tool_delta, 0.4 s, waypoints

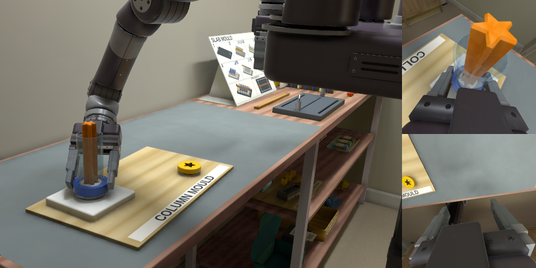R 185 165 1150, 0 100 0, 49 0 87, 94. L -199 356 765, 3 62 -78, -100 0 -4, 67. Base. Camera 410, 1 31 95, 100 -5 0

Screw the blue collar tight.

R500500500500500500500 L496500504499500501490 B500500500
